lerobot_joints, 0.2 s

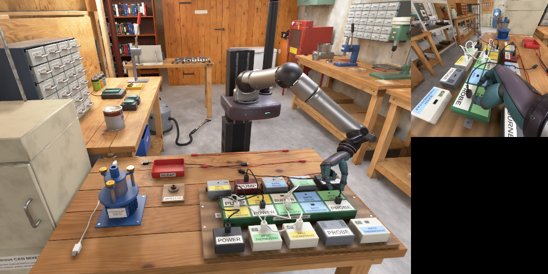R joints -9 73 41 71 83 -90 3, 663 155 104, 61 -15 -78, -12 -99 10, 14, tips 15 26 125, 15 67 126, 6 43 74, -10 41 65, -21 39 59. Torso joints 773. Base. Camera 1284 -422 670, -88 14 -45, 16 99 -1
{"j1.pos": -9.0, "j2.pos": 72.9, "j3.pos": 41.2, "j4.pos": 71.0, "j5.pos": 83.0, "j6.pos": -89.5, "j7.pos": 3.3, "grip.pos": 15, "thumb_x.pos": 15.3, "thumb_y.pos": 26.1, "thumb_z.pos": 124.7, "index_x.pos": 15.5, "index_y.pos": 67.4, "index_z.pos": 125.6, "middle_x.pos": 6.3, "middle_y.pos": 43.4, "middle_z.pos": 74.0, "ring_x.pos": -9.6, "ring_y.pos": 40.9, "ring_z.pos": 64.6, "little_x.pos": -21.2, "little_y.pos": 39.3, "little_z.pos": 59.0, "t1.pos": 773.2, "forward.pos": 0.0, "left.pos": 0.0, "turn_left.pos": 0.0}

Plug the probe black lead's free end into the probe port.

{"j1.pos": -2.2, "j2.pos": 66.1, "j3.pos": 44.5, "j4.pos": 82.8, "j5.pos": 87.0, "j6.pos": -91.1, "j7.pos": -7.6, "grip.pos": 15, "thumb_x.pos": 15.1, "thumb_y.pos": 26.3, "thumb_z.pos": 124.7, "index_x.pos": 15.4, "index_y.pos": 67.1, "index_z.pos": 125.6, "middle_x.pos": 6.0, "middle_y.pos": 43.4, "middle_z.pos": 74.6, "ring_x.pos": -9.6, "ring_y.pos": 39.9, "ring_z.pos": 65.6, "little_x.pos": -20.8, "little_y.pos": 39.4, "little_z.pos": 59.5, "t1.pos": 773.6, "forward.pos": 0.1, "left.pos": -0.1, "turn_left.pos": 0.0}
